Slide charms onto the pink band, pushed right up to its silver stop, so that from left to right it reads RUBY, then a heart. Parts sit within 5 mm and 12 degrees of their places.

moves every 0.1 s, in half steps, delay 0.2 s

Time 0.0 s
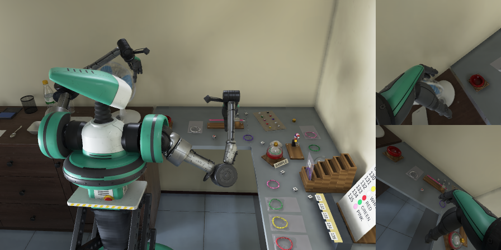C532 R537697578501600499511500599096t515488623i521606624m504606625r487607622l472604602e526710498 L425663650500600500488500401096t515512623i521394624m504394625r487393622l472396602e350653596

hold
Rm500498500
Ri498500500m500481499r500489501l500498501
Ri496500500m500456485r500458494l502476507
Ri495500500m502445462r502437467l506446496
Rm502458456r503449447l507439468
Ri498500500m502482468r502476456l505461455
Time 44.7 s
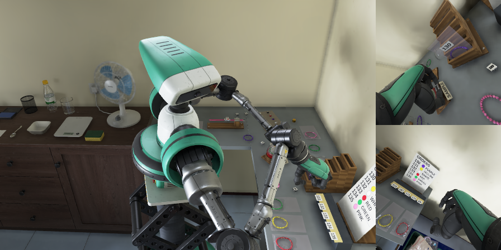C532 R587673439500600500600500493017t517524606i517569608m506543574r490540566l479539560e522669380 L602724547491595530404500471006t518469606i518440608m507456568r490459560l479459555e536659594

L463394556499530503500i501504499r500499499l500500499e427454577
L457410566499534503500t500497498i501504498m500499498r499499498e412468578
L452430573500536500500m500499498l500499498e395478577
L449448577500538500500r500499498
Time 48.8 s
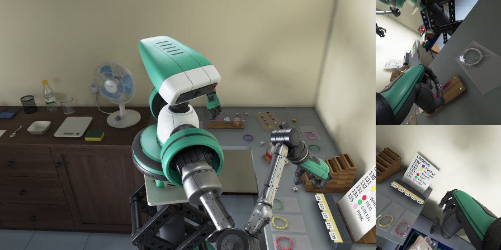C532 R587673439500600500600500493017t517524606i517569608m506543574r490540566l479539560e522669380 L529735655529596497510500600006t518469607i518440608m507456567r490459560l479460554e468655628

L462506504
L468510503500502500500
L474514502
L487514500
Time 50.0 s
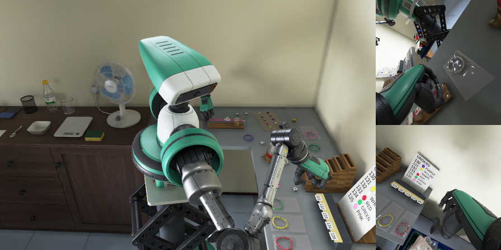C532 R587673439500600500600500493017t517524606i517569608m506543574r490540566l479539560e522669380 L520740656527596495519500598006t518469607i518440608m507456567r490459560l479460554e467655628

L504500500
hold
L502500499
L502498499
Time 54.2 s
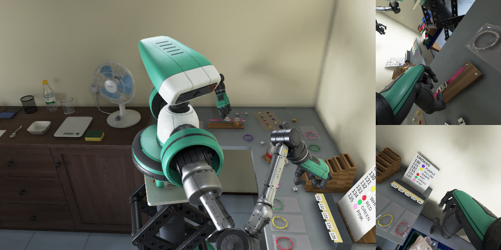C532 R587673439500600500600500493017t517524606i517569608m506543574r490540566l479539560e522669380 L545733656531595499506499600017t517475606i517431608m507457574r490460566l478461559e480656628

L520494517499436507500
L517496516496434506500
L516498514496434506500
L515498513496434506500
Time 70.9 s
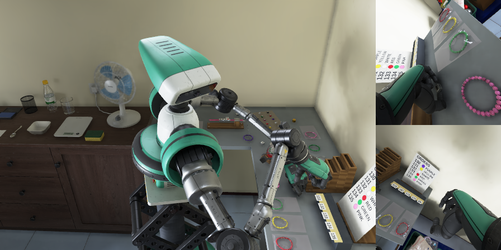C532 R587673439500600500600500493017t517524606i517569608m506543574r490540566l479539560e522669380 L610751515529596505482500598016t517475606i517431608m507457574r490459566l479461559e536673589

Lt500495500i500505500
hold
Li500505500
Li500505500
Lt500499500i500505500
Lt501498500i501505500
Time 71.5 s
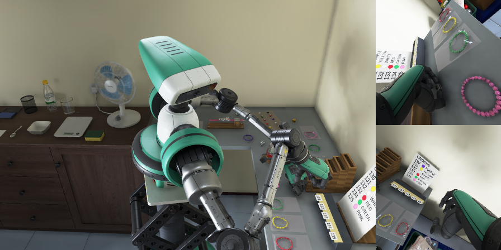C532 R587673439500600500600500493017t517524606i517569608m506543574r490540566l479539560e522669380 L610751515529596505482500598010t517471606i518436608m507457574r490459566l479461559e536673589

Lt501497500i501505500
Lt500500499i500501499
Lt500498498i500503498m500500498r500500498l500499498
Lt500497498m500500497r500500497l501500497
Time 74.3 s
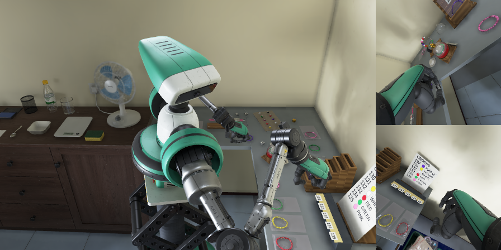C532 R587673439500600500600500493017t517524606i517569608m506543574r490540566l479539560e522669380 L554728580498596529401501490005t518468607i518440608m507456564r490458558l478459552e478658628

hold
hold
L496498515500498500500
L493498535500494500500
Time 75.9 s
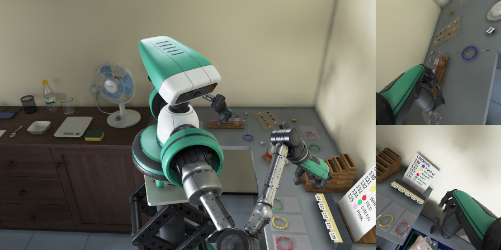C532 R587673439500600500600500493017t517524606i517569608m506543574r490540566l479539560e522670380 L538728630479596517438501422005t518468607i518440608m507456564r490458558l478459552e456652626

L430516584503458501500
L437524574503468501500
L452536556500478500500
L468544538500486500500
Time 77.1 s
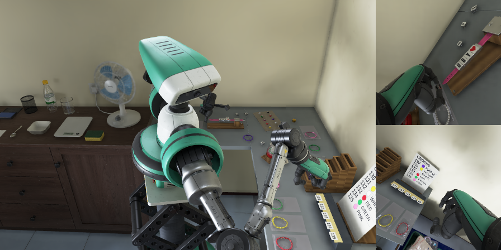C532 R587673439500600500600500493017t517524606i517569608m506543574r490540566l479539560e522669380 L517740657474596504484500401005t518468607i518440608m507456564r490458558l478459552e451651624

L508500498
L509500500
L507500501
L504498500
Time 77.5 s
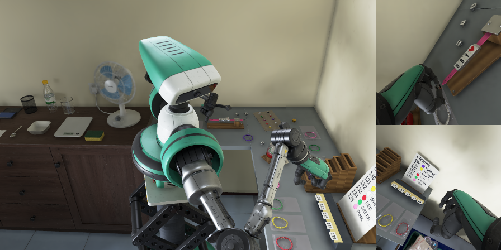C532 R587673439500600500600500493017t517524606i517569608m506543574r490540566l479539560e522669380 L518740657471596504485499401005t518468607i518440608m507456564r490458558l478459552e453652625

L504500500
hold
L504502498
L504500498
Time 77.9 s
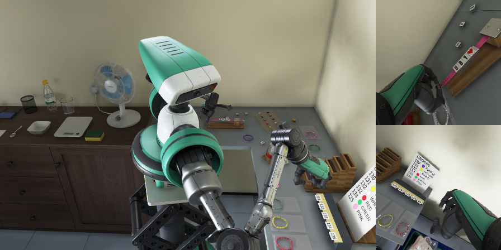C532 R587673439500600500600500493017t517524606i517569608m506543574r490540566l479539560e522669380 L519740657471596504485500401005t518468607i518440608m507456564r490458558l478459552e454652625

L504500500
hold
L502498499
hold
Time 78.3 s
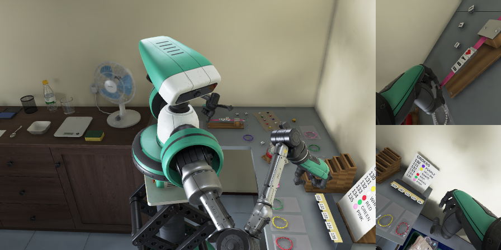C532 R587673439500600500600500493017t517524606i517569608m506543574r490540566l479539560e522669380 L520740657471596504485500401005t518468607i518440608m507456564r490458558l478459552e455652626

hold
L500500500
hold
L506500499
L513498498
L521498498
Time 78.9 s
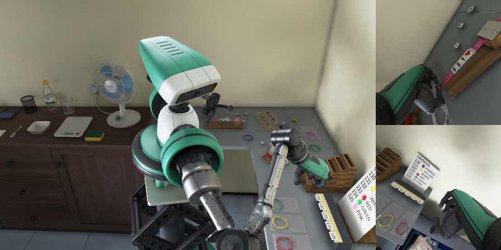C532 R587673439500600500600500493017t517524606i517569608m506543574r490540566l479539560e522669380 L520740657471596504485500401005t518468607i518440608m507456564r490458558l478459552e455652626

L528498497
L537498497
L541498497
L538498496
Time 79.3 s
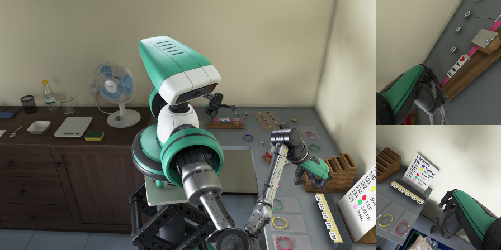C532 R587673439500600500600500493017t517524606i517569608m506543574r490540566l479539560e522669380 L525740656471596504485499401005t518468607i518440608m507456564r490458558l478459552e458653627

L532498497
L523498497
L515498499
L508498498
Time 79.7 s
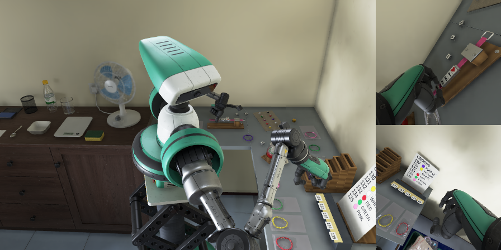C532 R587673439500600500600500493017t517524606i517569608m506543574r490540566l479539560e522669380 L533740655471596504485499401005t518468607i518440608m507456564r490458558l478459552e465655628

L504498500
hold
hold
hold
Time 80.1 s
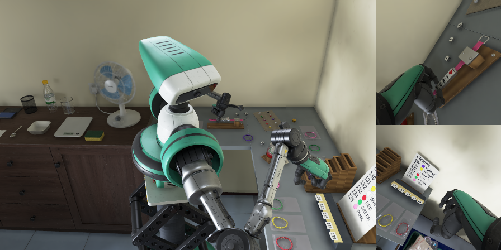C532 R587673439500600500600500493017t517524606i517569608m506543574r490540566l479539560e522669380 L534740655471596504485499401005t518468607i518440608m507456564r490458558l478459552e467655628

Lt500499499i500502499
Lt499500500i500501500
Lt500501500i500499500
L500500500t500502500i500498500
Lt500503500i500498499
Lt500503500i500497499
Lt500506501i499493500m500501504r500500502l500501502
Lt500504500m500500506l500501504
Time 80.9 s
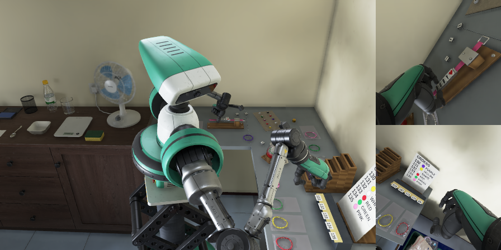C532 R587673439500600500600500493017t517524606i517569608m506543574r490540566l479539560e522669380 L534740655471596504485499401009t517471607i518438608m507456564r490458558l478459552e467655628

Lm500501507r500502506l500501503
Lt500500499m499500506r500501505
L499490498r500501505l501500502
L499476498r500500502
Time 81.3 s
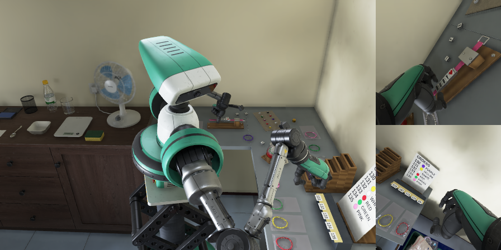C532 R587673439500600500600500493017t517524606i517569608m506543574r490540566l479539560e522669380 L534740655471596504485499401017t517475607i517431608m507457571r490459562l478460555e467655628

L499454494m500500501r500500502
L495430485l500500502
L490416476
L486412467l500500502
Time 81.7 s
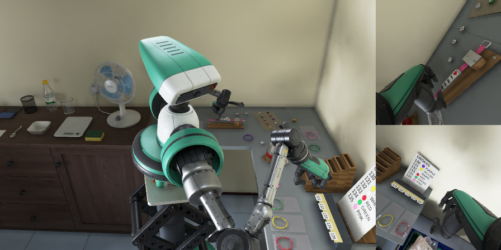C532 R587673439500600500600500493017t517524606i517569608m506543574r490540566l479539560e522669380 L534733654471596504485500401017t517475607i517431608m506457573r490460565l479460557e465654628

L485418465
Re501500502 L486430467498498501500e472502494
L487446475
L494464483
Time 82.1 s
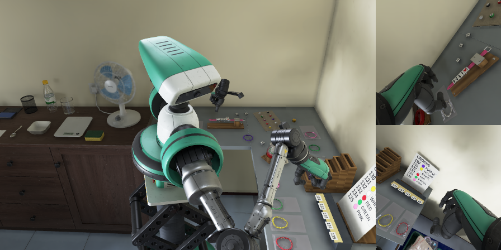C532 R587673439500600500600500493017t517524606i517569608m506543574r490540566l479539560e522669380 L531716648471596504485500401017t517475607i517431608m506457574r490460566l478461559e458652626

L496482491
hold
hold
hold
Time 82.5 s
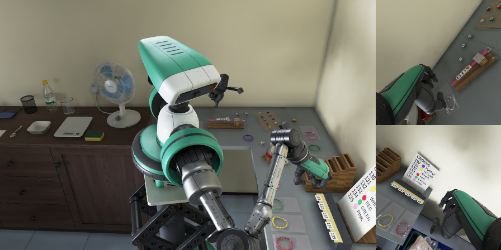C532 R587673439500600500600500493017t517524606i517569608m506543574r490540566l479539560e522670381 L529709645471596503486499401017t517475607i517431608m506457574r490460566l478461559e455652626

hold
hold
hold
hold
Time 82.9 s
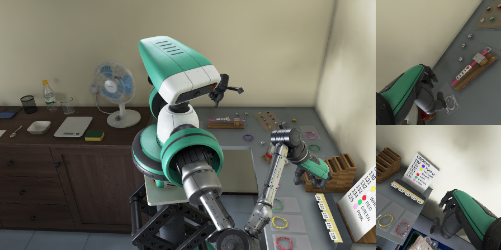C532 R587673439500600500600500493017t517524606i517569608m506543574r490540566l479539560e522670381 L529709645471596503486499401017t517475607i517431608m506457574r490460566l478461559e455652626

hold
hold
hold
hold
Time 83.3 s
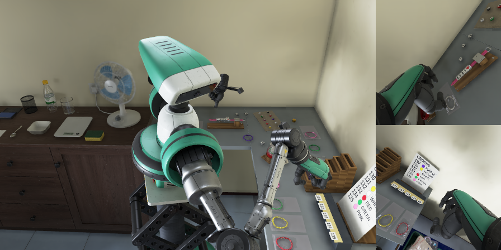C532 R587673439500600500600500493017t517524606i517569608m506543574r490540566l479539560e522670381 L529709645471596503486499401017t517475607i517431608m506457574r490460566l478461559e455652626

done
